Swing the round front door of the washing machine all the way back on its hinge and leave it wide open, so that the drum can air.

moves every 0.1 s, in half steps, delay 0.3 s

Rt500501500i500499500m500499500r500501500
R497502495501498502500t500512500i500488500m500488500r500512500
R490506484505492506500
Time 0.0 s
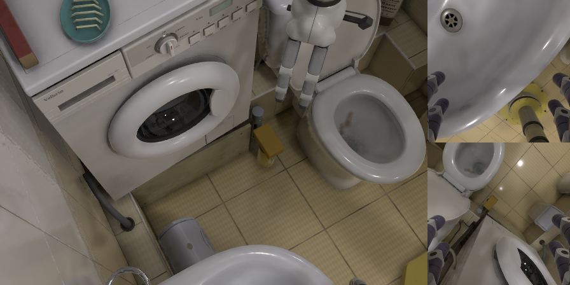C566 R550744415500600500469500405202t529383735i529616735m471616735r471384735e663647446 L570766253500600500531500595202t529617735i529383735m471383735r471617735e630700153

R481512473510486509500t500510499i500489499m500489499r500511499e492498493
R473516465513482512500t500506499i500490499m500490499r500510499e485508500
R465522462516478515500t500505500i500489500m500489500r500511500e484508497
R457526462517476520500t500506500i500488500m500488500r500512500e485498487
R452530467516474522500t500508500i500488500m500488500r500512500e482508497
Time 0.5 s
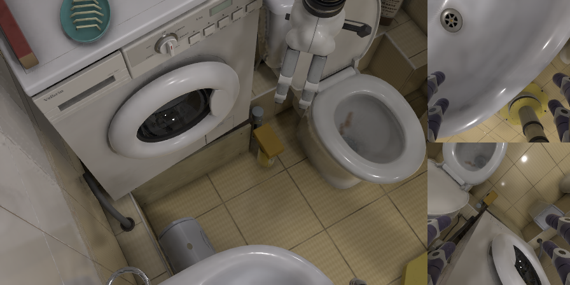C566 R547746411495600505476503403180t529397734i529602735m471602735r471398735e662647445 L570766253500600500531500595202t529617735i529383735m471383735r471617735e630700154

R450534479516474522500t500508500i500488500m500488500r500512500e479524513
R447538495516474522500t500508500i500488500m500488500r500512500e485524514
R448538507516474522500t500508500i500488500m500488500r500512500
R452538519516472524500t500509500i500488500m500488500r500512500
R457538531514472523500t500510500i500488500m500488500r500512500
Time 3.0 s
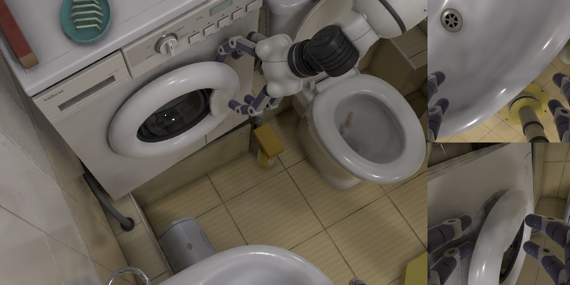C566 R508778420440576525527549417101t529437734i529563734m471563734r471437734e652663452 L570766253500600500531500595202t529617735i529383735m471383735r471617735e630700154

R521488423489512497500e482472463
R523482411485512495500r500501500e483474466
R521480402481512494500r500501501
R516476398477510493500
R511474395475506494500
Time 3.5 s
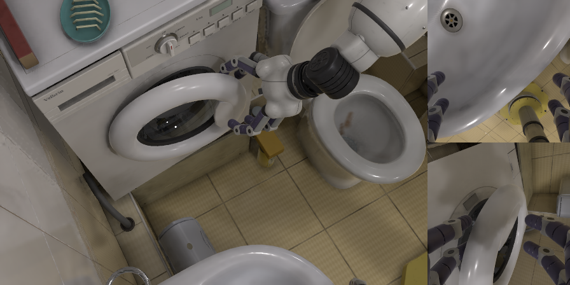C566 R510780404442578524520542412101t529437734i529563734m471563734r471436734e645660445 L570766253500600500531500595202t529617735i529383735m471383735r471617735e630700154

R503472399472500496500r500502500
R497472399470496495500
R491470403470492497500
R486468402465490498500
R476466405463488499500
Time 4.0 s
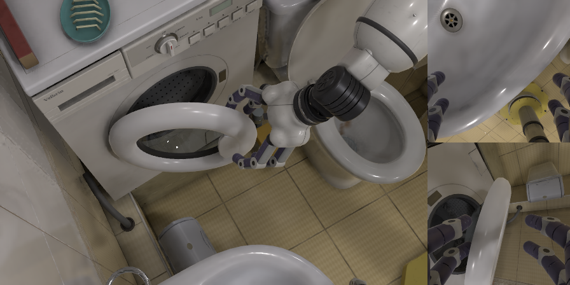C566 R513773376447584510515521403101t529437734i529563734m471563734r471436735e641656438 L570766253500600500531500595202t529617735i529383735m471383735r471617735e630700154

R467468409462486501500
R458468410461486503500r500500499
R451468414461484505500e471566527
R441470420461484505500e463576525
R432474427460486507500r500501500e459578517
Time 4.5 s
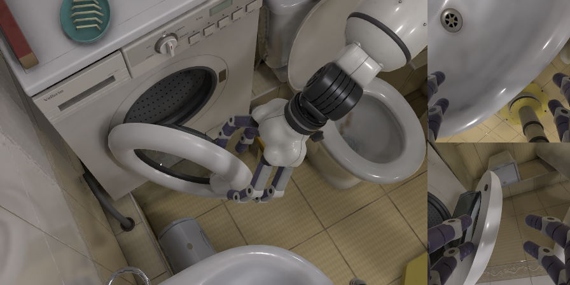C566 R508765348449584481522491403101t529437734i529563734m471563734r471436735e636662439 L570766253500600500531500595202t529617735i529383735m471383735r471617735e630700154

R425476431462490509500e456576508
R419478436464494510500e454574499
R418484446467498511500e455562489
R418488452472504510500e458550479
R429490460480508511500e464530473
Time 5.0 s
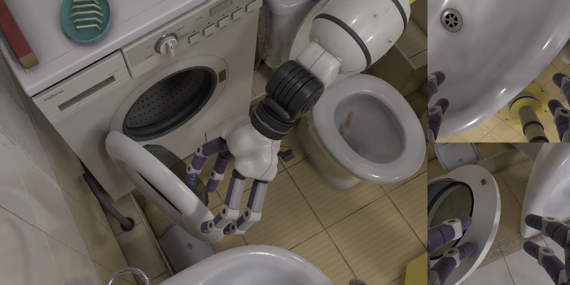C566 R490757325450571451533462413101t529437734i529563734m471563734r471436734e625678440 L570766253500600500531500595202t529617735i529383735m471383735r471617735e630700154

R441494468486510511500
R455496476491512508500
R466498481496512505500
R471498485499512504500
R477498487501512502500
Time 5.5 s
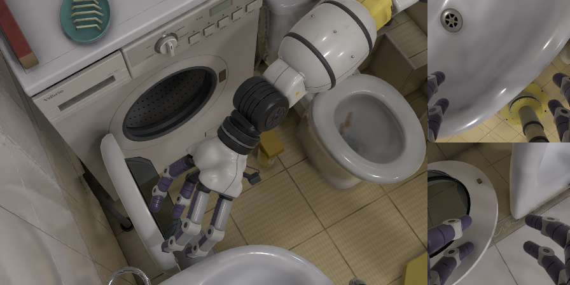C566 R471754313444559441531449420101t529437734i529563734m471563734r471436734e613688432 L570766253500600500531500595202t529617735i529383735m471383735r471617735e630700154

R485500493501508502500
R491496495r500499501
hold
R492496500
Rt500499500i500501500m500501500r500498501
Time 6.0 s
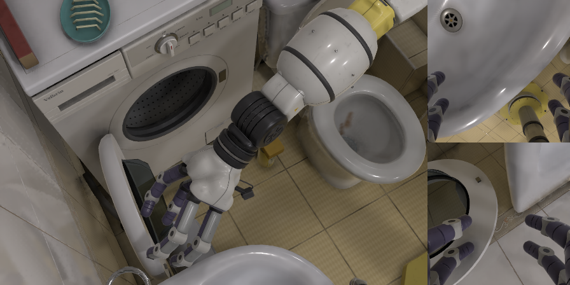C566 R466754309439558446524448418101t529437734i529563734m471563734r471437734e611681423 L570766253500600500531500595202t529617735i529383735m471383735r471617735e630701154

R499488502t500487500i500513500m500513500r500485501
R511476505t500475500i500525500m500525500r500469500
R531462514t500468500i500534500m500534500r500454497e526488531
R549452523t500464500i500537500m500537500r500467499e541476544
R560444530t500475501i500530500m500530500r500480501e552470549
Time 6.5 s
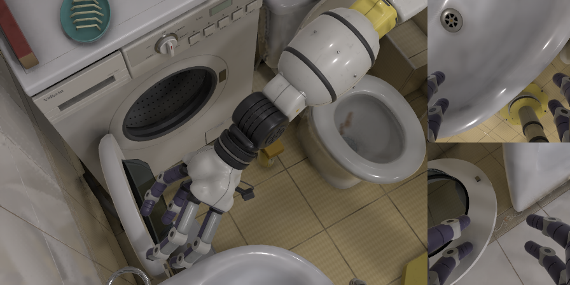C566 R467752309438557446524449418115t529429735i529570734m471570734r471429735e611678422 L570766253500600500531500595202t529617735i529383735m471383735r471617735e630701153

R566442537t500486501r500490501e559472555
R569450542t500494500e560482558
R570456546t500494499e563490563
R569460548e561500562
R561466546t500500499e556506558
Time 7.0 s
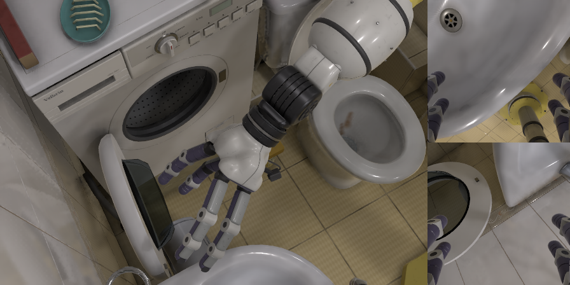C566 R481739317437556446525449418202t529387736i529616734m471617734r471384735e623670433 L570766253500600500531500595202t529617735i529383735m471383735r471617735e630701153

R551476540e544512549
R535484529e531512534
R520494516e515510519
R507498506e504506507
Re498504501
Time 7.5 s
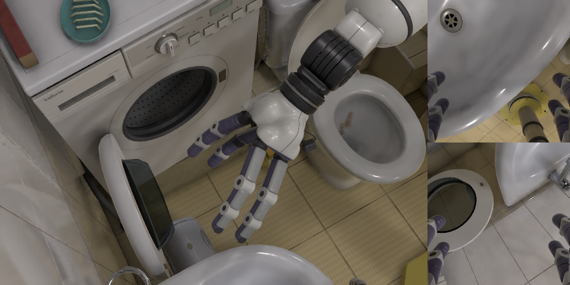C566 R498729329437556446525449418202t529384734i529617735m471617735r471383734e640668448 L570766253500600500531500595202t529617735i529383735m471383735r471617735e630701153

hold
hold
hold
hold
hold
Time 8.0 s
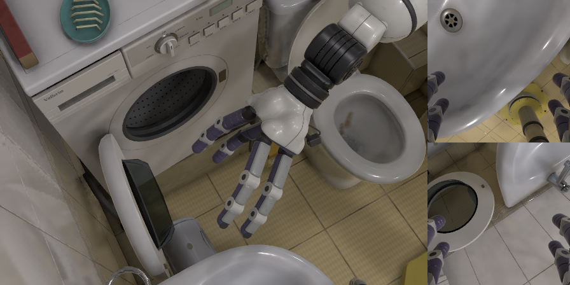C566 R500729330438557446525449418202t529384734i529617735m471617735r471383734e642669450 L570766253500600500531500595202t529617735i529383735m471383735r471617735e630701153

hold
hold
hold
hold
hold
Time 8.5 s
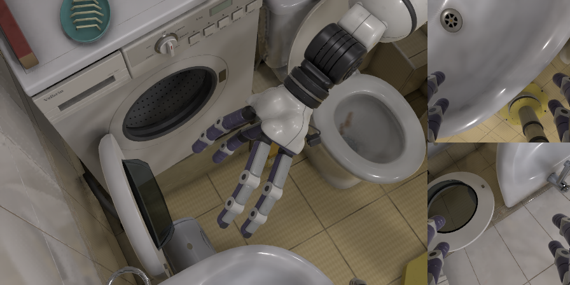C566 R500729330438557446525449418202t529384734i529617735m471617735r471383734e642670450 L570766253500600500531500595202t529617735i529383735m471383735r471617735e630700153

hold
hold
hold
hold
hold
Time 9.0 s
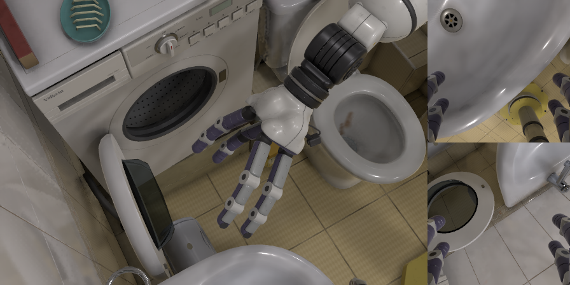C566 R500729330438557446525449418202t529384734i529617735m471617735r471383734e642670450 L570766253500600500531500595202t529617735i529383735m471383735r471617735e630700153

done
